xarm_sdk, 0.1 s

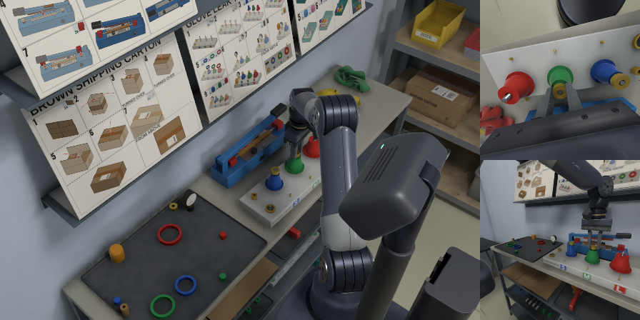R 455 -366 962, 0 0 -100, -8 100 0, 25. Base. Camera -157 665 2114, 45 -54 -71, -77 -64 0
arm.set_servo_cartesian([455.3, -366.4, 962.1, -180.0, 0.1, -175.6])
arm.set_gripper_position(194)
base.move(0.0, 0.0, 0.0)

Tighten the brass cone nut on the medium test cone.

arm.set_servo_cartesian([455.3, -366.1, 961.5, -180.3, -0.3, -200.5])
arm.set_gripper_position(124)
base.move(0.1, 0.0, 0.0)
